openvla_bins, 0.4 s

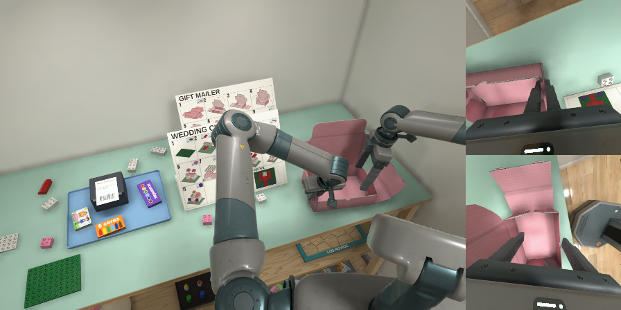R 463 75 1154, -13 71 69, -13 68 -72, 101. L 296 153 1197, -5 42 91, -99 11 -10, 12. Base. Camera 987, -1 -72 -70

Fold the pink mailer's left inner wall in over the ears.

107 126 125 111 145 178 201 128 128 128 128 128 128 18 128 128 128
